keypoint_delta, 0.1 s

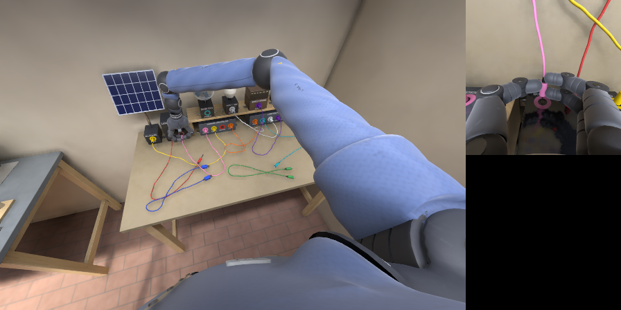R -310 657 695, -9 99 8, -96 -7 -28, 3, tips 0 -14 159, 15 10 159, -15 14 161. Base. Head -15 49. Camera 1551, 0 76 65, 100 0 0

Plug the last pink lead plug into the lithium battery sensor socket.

R498499506495501500503501502t500519487i500486492m500482490 B500500500
